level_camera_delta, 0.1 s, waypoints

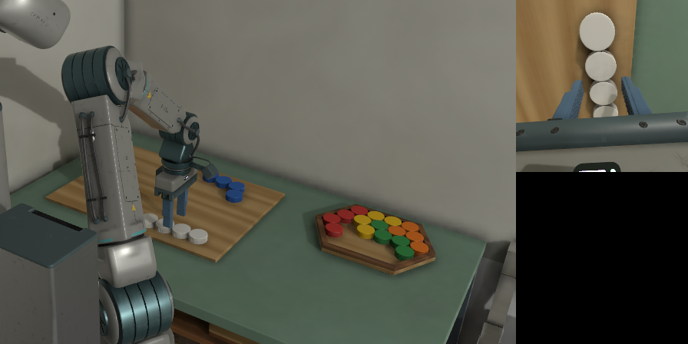R -120 850 1387, -1 100 0, -41 -1 -91, 50. Base. Camera 901, 4 46 89, 100 -8 0

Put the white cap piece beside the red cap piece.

R500503501500500500500 B500500500
